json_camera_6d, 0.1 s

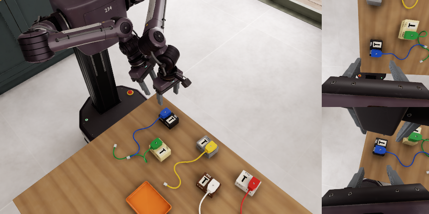R -39 -84 1146, 36 70 61, -49 70 -52, 58. L 29 -42 1094, 3 60 80, -75 54 -38, 73. Camera 1816, -2 -60 -80
{"right": {"position": [-0.039, -0.084, 1.146], "rotation": [0.792, 0.115, -0.600, -0.493, 0.701, -0.516], "gripper": 0.058}, "left": {"position": [0.029, -0.042, 1.094], "rotation": [0.665, 0.587, -0.462, -0.746, 0.543, -0.385], "gripper": 0.073}}

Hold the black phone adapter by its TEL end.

{"done": true}
